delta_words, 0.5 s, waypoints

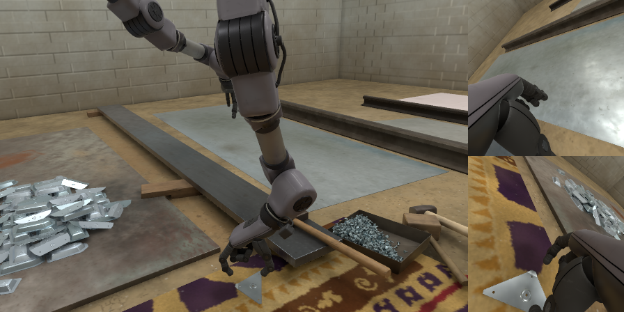R 8 509 706, 0 100 0, -98 0 21, 40, tips 15 9 117, 24 84 118, 5 43 74, -11 40 66, -27 38 60. L 5 275 1371, 0 100 0, -29 0 -96, 96, tips 15 12 123, 26 -105 124, 5 -106 125, -16 -106 122, -40 -102 103. Base. Camera 549, -1 31 95, 100 4 0

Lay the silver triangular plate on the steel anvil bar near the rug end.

R down 31 near 5 tipleft 1 open 1t500499500i500500500m500500500r500500501l500501500 L near 1 tipaway 0 B500500500
